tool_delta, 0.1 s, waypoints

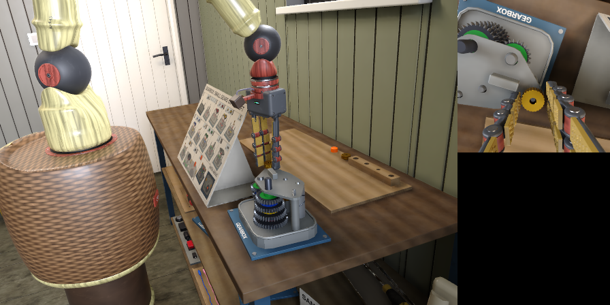R 68 347 828, 0 100 0, -57 0 82, 34. Base. Camera 494, -4 36 93, 100 10 0

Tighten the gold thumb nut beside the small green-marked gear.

R500500500500500449502 B500501500
